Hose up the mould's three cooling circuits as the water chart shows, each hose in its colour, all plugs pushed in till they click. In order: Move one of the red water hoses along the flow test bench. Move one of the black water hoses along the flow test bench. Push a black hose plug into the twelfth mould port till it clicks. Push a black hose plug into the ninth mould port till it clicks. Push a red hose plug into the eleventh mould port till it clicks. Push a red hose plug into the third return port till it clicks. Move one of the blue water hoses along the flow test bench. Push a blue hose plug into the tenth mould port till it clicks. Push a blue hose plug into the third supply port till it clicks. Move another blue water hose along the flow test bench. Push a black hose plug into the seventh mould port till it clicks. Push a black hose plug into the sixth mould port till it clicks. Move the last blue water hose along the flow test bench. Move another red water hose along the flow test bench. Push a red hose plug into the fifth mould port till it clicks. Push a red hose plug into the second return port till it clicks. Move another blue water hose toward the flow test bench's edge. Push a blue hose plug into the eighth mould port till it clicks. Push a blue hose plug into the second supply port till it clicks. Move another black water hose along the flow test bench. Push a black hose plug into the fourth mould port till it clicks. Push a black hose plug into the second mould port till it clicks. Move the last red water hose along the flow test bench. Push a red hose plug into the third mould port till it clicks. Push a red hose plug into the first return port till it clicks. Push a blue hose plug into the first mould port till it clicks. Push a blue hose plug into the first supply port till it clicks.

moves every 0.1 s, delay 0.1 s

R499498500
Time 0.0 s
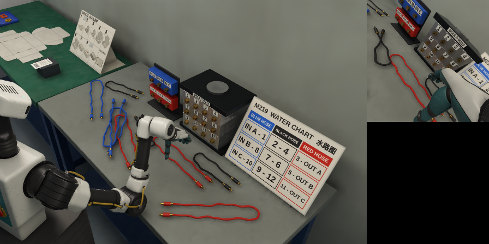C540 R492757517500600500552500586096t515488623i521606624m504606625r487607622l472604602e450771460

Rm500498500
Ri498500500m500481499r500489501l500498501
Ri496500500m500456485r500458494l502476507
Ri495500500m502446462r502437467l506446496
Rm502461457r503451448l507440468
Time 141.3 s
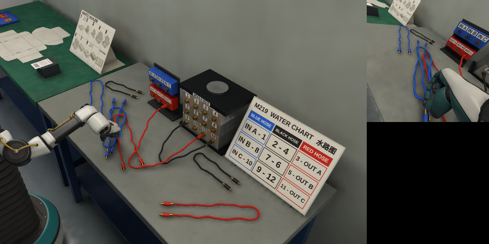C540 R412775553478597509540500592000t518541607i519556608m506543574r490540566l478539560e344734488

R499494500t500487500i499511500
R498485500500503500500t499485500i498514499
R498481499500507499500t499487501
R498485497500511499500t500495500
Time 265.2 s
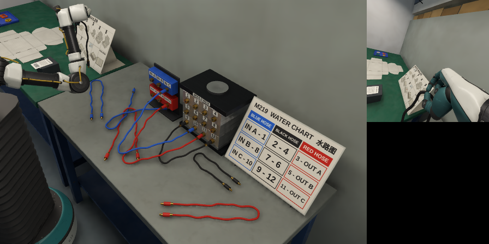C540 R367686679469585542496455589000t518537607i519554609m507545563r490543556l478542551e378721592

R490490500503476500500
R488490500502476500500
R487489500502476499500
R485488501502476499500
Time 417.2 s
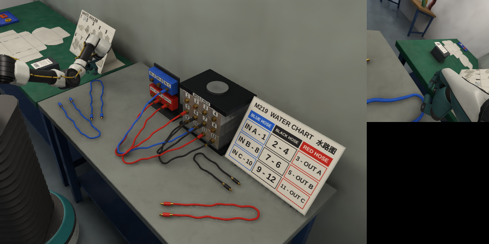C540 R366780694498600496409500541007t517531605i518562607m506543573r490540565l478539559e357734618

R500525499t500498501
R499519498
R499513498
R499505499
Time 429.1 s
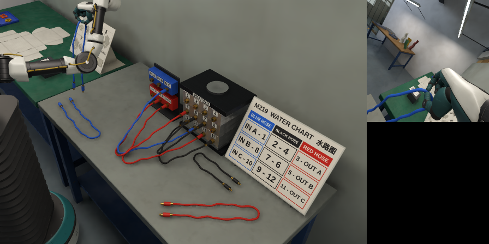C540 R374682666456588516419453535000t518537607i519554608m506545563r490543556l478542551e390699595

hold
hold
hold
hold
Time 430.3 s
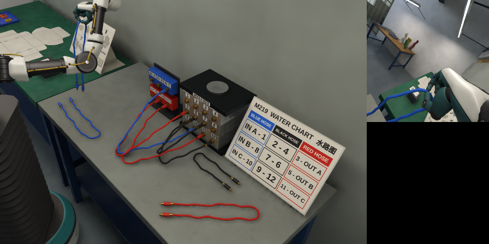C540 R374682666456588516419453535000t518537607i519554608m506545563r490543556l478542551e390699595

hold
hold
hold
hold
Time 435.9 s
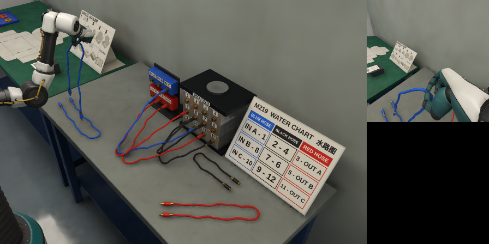C540 R385683610469590529555492583000t517537607i519554608m506545563r490543556l478542551e347704545

R501498513498521506500
R501498513498521506500
R500498513498520506500
R500499513498520506500
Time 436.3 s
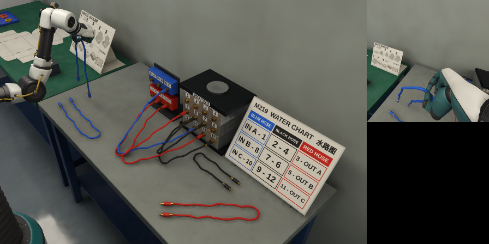C540 R386683616470588536578501563000t517537607i519554608m506545563r490543556l478542551e342703553

R500499513499521506500
R500498513499521506500
R499498514499521506500
R498498514500521506500
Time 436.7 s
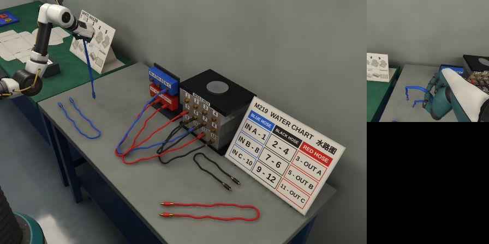C540 R387683622474586543593510537000t517537607i519554608m506545563r490543556l478542551e335700561

R498498514500520506500
R498498514500520506500
R498498515501521506500
R497499515501521505500
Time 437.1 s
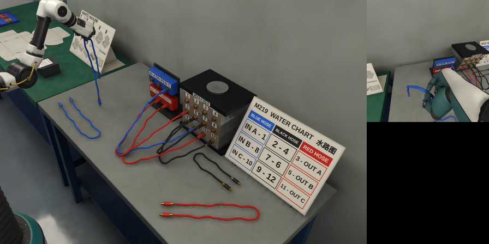C540 R387683629480584550598519508000t517537607i519554608m506545563r490543556l478542551e328695567

R495499515501521505500
R494498516501521505500
R493498516502520505500
R492499515502518505500
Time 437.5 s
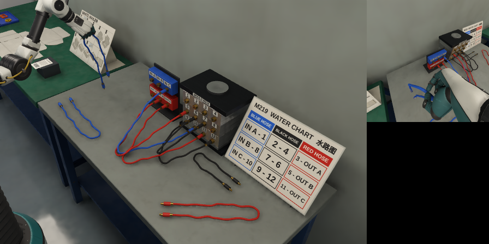C540 R387683637489582556594527478000t517537607i519554608m506545563r490543556l478542551e322687572

R491499514502516504500
R491498513502514503500
R489498511502510502500
R489498509
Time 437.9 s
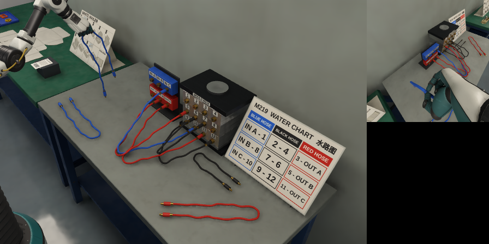C540 R384684643497580559585533459000t517537607i519554608m506545563r490543556l478542551e317680575

R492498507501502500500
R495498504
R496498501
hold
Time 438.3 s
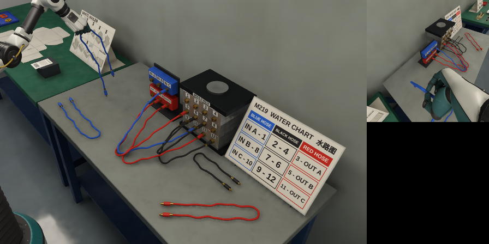C540 R382684646499580560583534457000t517537607i519554608m506545563r490543556l478542551e315678575

hold
hold
hold
hold
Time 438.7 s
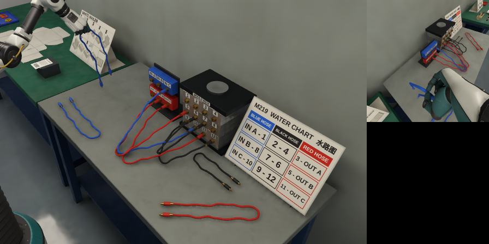C540 R381684646499580560583534457000t517537607i519554608m506545563r490543556l478542551e315679575

R497497497
hold
R498498498
hold
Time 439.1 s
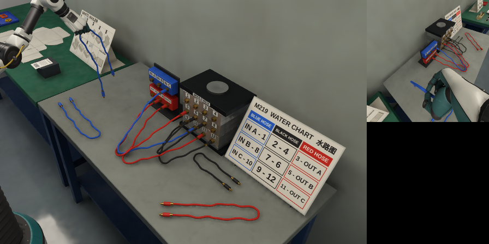C540 R381684646499580560583534457000t517537607i519554608m506545563r490543556l478542551e315679575

hold
hold
R502510491
R508523482
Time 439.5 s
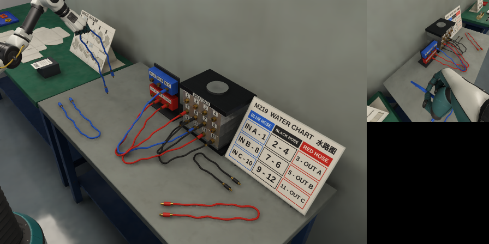C540 R381684646499580560583534457000t517537607i519554608m506545563r490543556l478542551e316682575

R514535475499500500500
R517536469499500499500
R517535464498500499500
R518532462498500499500
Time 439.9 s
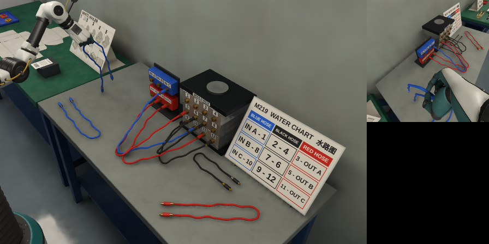C540 R388699635499580559584533456000t517538607i519554608m506545563r490543556l478542551e323704570

R520527459498499499500
R521524457497499499500
R521520456497499499500
R521520455497499499500
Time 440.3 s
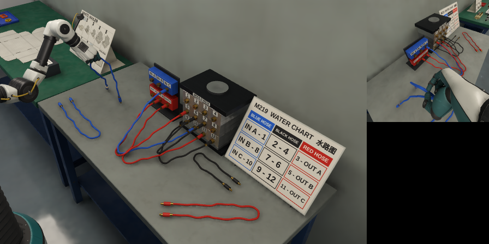C540 R397711617500583556584530456000t517538607i519554608m506545563r490543556l478542551e332718557

R521520455497499498500
R521521456496500498500
R521523456495500499500
R520524457495499499500
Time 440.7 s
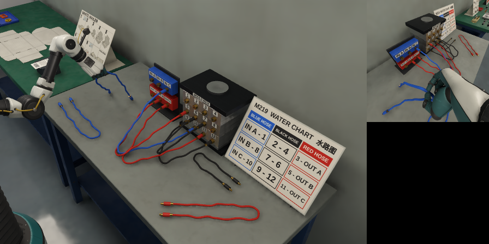C540 R406721599501585552585526455000t517538607i519554608m506545563r490543556l478542551e341727539

R520525457496499498500
R519526458496499498500
R518527459495499498500
R518529460495499498500
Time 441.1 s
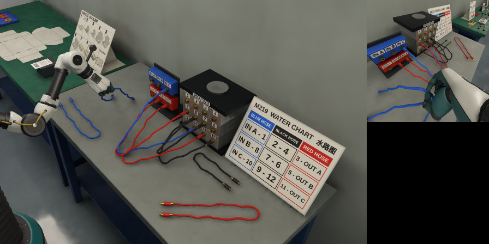C540 R415733581502589546587521455000t517538607i519554608m506545563r490543556l478542551e349730514

R518531461495500498500
R517531463494500498500
R516533465493499497500
R515537467493499497500
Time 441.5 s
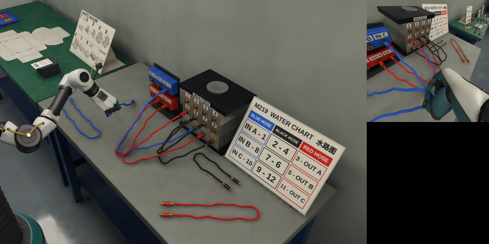C540 R423747564505592539587515454000t517538607i519554608m506545563r490543556l478542551e352724492

R513540472492499497500
R510542477491500496500
R506539484493500497500
R503534490495500498500
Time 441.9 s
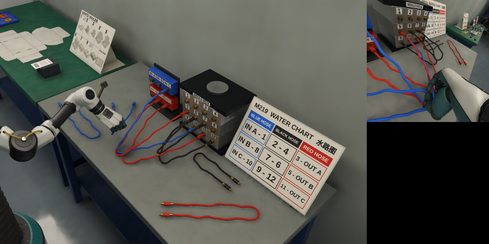C540 R428765553508596528588506454000t517538607i519554608m506545563r490543556l478542551e349728488

R501526494497500498500
R500519497
R499509498499500499500
hold
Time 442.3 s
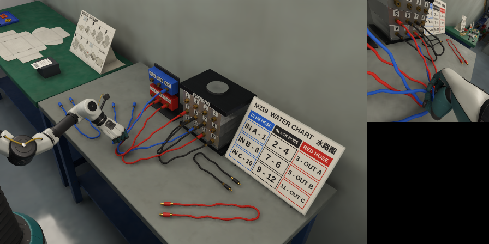C540 R429775550510597524589503454000t517537607i519554608m506545563r490543556l478542551e346734490

hold
R499498500
hold
Rt503518488i503484488
Rt502507495i501495495m500499504r500500503l500499501
Rt500491500i498512499m500499509r501497505l501498506
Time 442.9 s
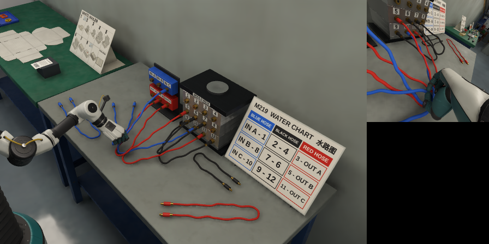C540 R429776550510597524589502454000t517537607i519554608m506545563r490543556l478542551e346734490

R499499500t499482499i497520499m500500508r500499506l501498505
Rt500482501i498520500m500500507r500499504
Rt500489501i499510500l500500502
Rt500497500r500500502
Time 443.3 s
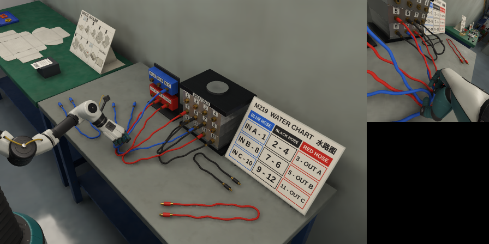C540 R430776550510597524589502454024t517521607i517574607m506544573r490541562l479540556e346734490

Ri500499500r500500502l500500502
Rr500500502
R498498500r500500502l500500502
hold
Rr500499501
R499499500
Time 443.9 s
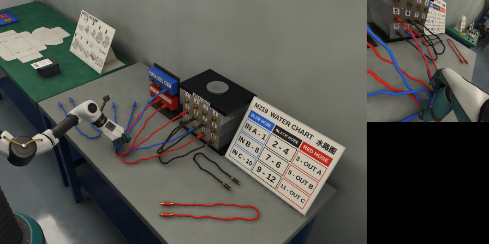C540 R429776550510597524589502454025t516519606i517574607m506544574r490541566l478540559e346734490

hold
Rl501499500
R499495500
R499492499
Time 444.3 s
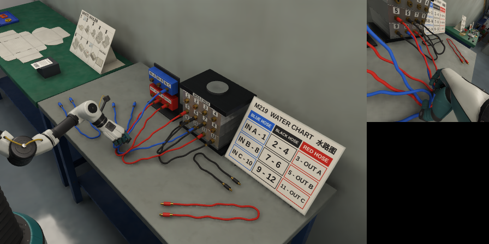C540 R429776550510597524589502454025t516519606i517574607m506544574r490540566l479539560e346734490

R498489499
R498486499
R499480500
R499475500
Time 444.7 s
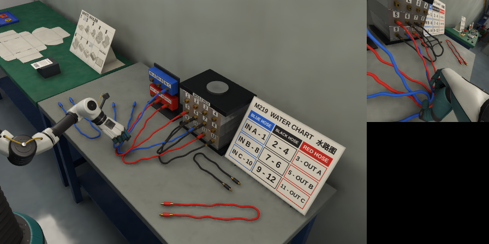C540 R429771550510597524589502454025t516519606i517574607m506544574r490540566l479539560e348731489

R499472500
R498476500
R498486500
R499494499
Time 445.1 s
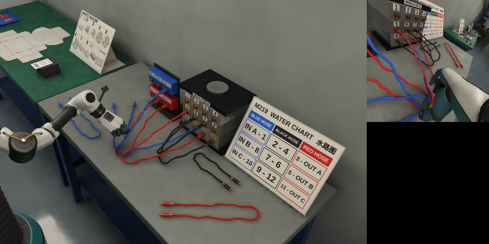C540 R429762550510597524589502454025t516519606i517574607m506544574r490540566l479539560e351725487

hold
hold
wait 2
R499498501
hold
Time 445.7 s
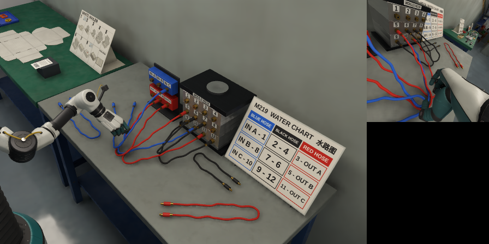C540 R429762550510597524589502454025t516519606i517574607m506544574r490540566l479539560e351725487

hold
hold
R490495510t501509500i501491500
R481492522t500502500i500498500
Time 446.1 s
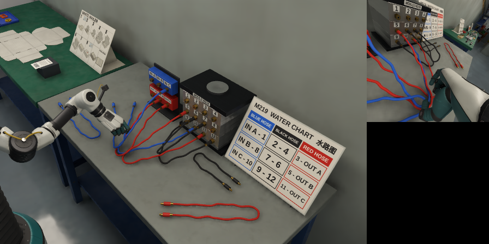C540 R429762551510597524589502454024t516520606i517574607m506544574r490540566l479539560e350727489

R472492533501498499500t500507498i501493498m500500498r500501498l500501498
R467495538501496499500t500501500i500495500m500500501r500500501l500501500
R465498540501495499500t500502500i500496501m500500501r500500501l500500501
R465499541501494499500t501501501i500498501
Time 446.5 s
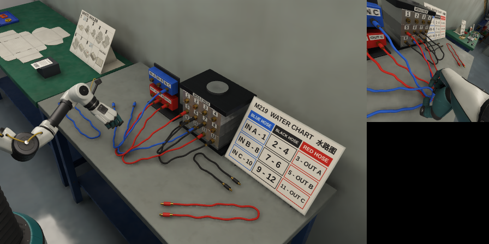C540 R418760565510596525590502457014t517526606i517566607m506544574r490540566l479540559e344739501

R464500542502493499500t501503500
R464500542502493499500t501502499i501496499m500500499r500500499l500500499
R464500542502493499500t501508497i502490496m500500497r500500497l500500497
R464500542502492499500t500501500i500498500m499500500r500500499l501500500
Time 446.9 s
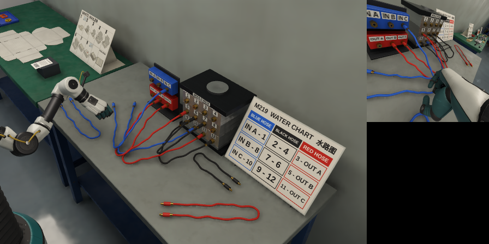C540 R403760583509595528594501466009t518529606i518563607m506544574r490540566l478539559e333749518

R465500540502492499500i499504501m500500501r500500501
R465500540502492499500i499506502m500500502
R465500540502493499500
R465500540503493499500
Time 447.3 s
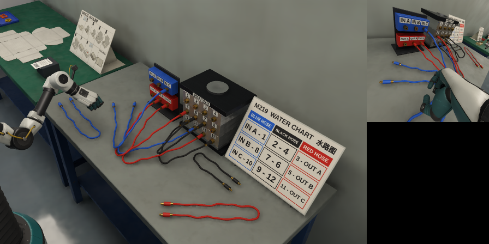C540 R389761601507595532597501477009t518530606i518564607m506544574r490540566l479539560e320753533

R464499542503493499500
R464500541502493500500
R464499541502494500500
R465500540502494499500
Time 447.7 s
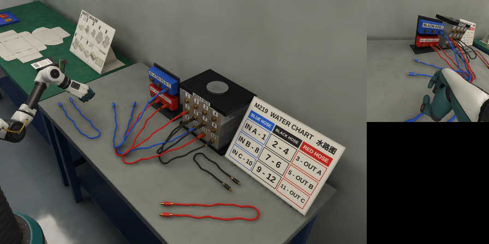C540 R375761618504594535599501487009t518530606i518564607m506544574r490540566l479539560e307753546

R464500540502495499500
R466499538502496500500
R469499535
R475499529
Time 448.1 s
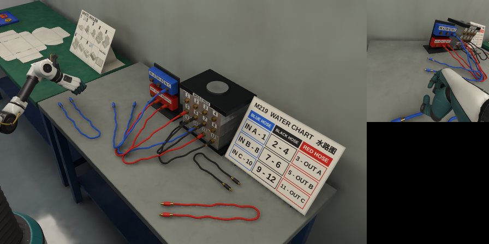C540 R360762635502593537600500493009t518530606i518564607m506544574r490540566l479539560e295749556

R485499517
R494498506
hold
R499498498500499500500
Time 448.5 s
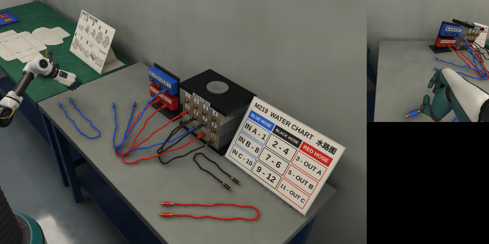C540 R355762642502593537600500493009t518530606i518564607m506544574r490540566l479539560e293746559

hold
hold
hold
B501495500
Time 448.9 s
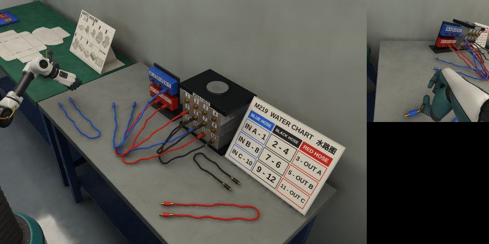C540 R355762642502593537600500494009t518530606i518564607m506544574r490540566l479539560e293747559

B502486500
B503476500
B505466499
B506458499
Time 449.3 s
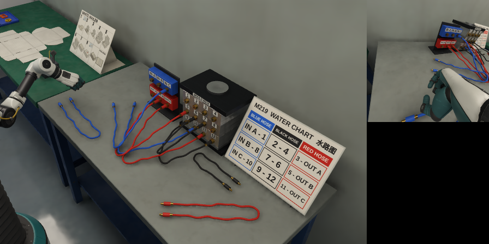C540 R364762640502593537600500494009t518530606i518564607m506544574r490540566l479539560e302747557

B507450500
B508445500
B509440499
B508440499
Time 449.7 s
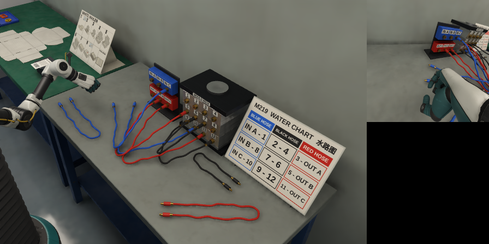C540 R387762635502593537600500494009t518530606i518564607m506544574r490540566l479539560e325747552

B509439499
B509439500
B508442500
B507446500
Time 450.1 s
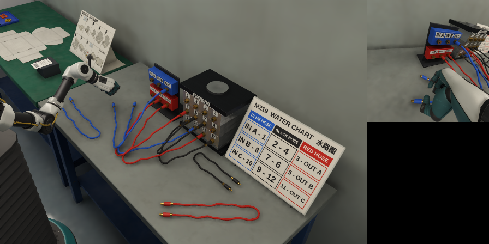C540 R413762629502593537600501494009t518530606i518564607m506544574r490540566l479539560e350747547

B507454499
B506461499
B504469499
B503479500
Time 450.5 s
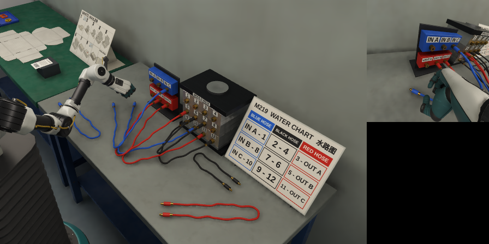C540 R430762625502593537600501494009t518530606i518564607m506544574r490540566l479539560e366747543

B502489500
hold
hold
hold
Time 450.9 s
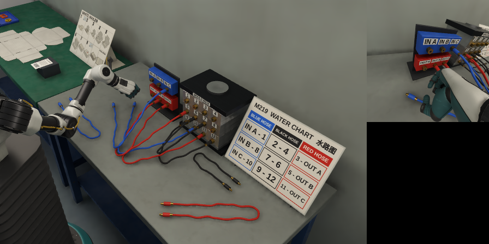C540 R432762625502593537600500494009t518530606i518564607m506544574r490540566l479539560e369747543

hold
hold
hold
hold
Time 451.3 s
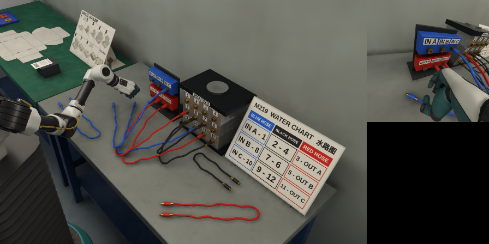C540 R433762624502593537600501494009t518530606i518564607m506544574r490540566l479539560e370747542

hold
R500511503
R502525506
R503532507500501500500
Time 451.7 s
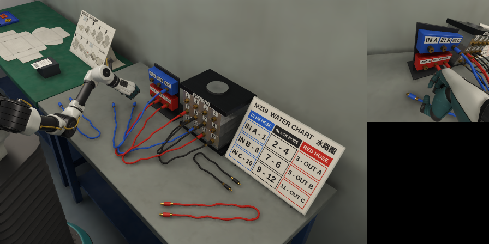C540 R433767626502593537600501494009t518530606i518564607m506544574r490540566l479539560e370747542

R502531508
R502531508
R502530508500501499500
R501527507501502499500
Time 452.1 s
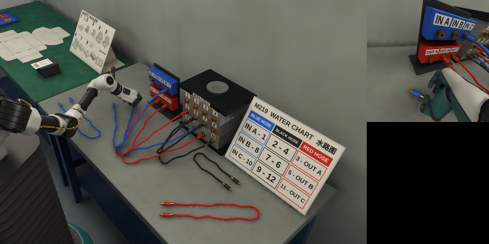C540 R435781630503593537600500492009t518530606i518564607m506544574r490540566l479539560e371746543

R500524506501502499500
R499518503
R499511501500501500500
R499505499
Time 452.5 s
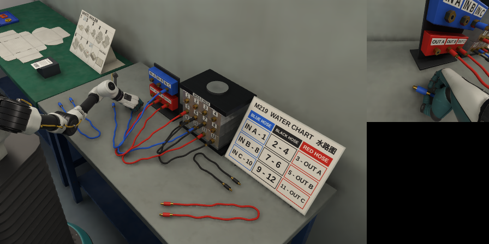C540 R435790631504593537600500490009t518530606i518564607m506544574r490540566l479539560e371745544

R499500499
hold
hold
hold
Rt499505500i500495500
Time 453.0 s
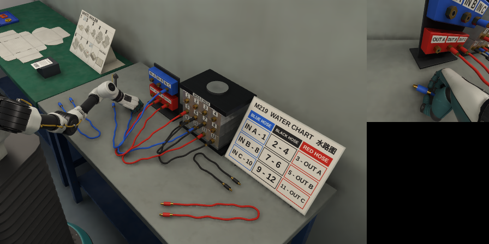C540 R435791631504593537599500490009t518530606i518564607m506544574r490540566l479539560e371745544

hold
Rt500504500
Ri500495500
Rt500500499i500497499
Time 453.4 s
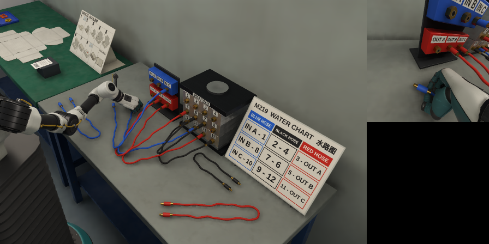C540 R435791631504593537599500490003t518534606i518560608m506543574r490540566l479539560e371745544

Rt501508496i502490495m500500497r500500498l500500498
Rt502515492i503485491r500500497l500500497
Rt502516492m500500497r500500497
Rt501511495i502490495m500500497r500500497l501500497
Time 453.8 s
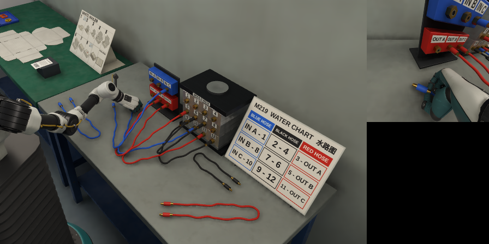C540 R435791631504593537599500490000t518535605i519556607m506544571r490540563l479539557e371745544

Rt501507497i501493497m500500497r500500497
R499498500m500500497r500500497l501501498
Ri499492496m500500497r500500497l500500498
Rt500508496i500492496m500500497l500500498
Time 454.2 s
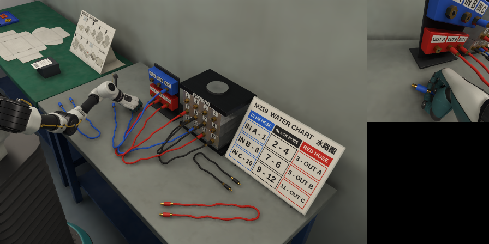C540 R435791631504593537599500490000t518535606i519556607m506544567r490540560l479540554e371744544

Rm500500497r500501497l500500498
R498493498
R496483496m500501498l500501499
R495471494
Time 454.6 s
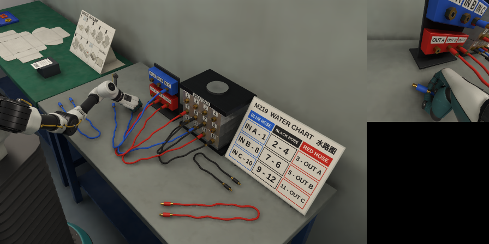C540 R435788631504593537599500490000t518535606i519556607m506544564r490541557l479540552e371745543

R495460492m500501498r499501499l500501499
R497452491499501500500
R500448491497503500500t501509496i502491496r500502499l500501499
R506448489495504501500t501511494i502489494
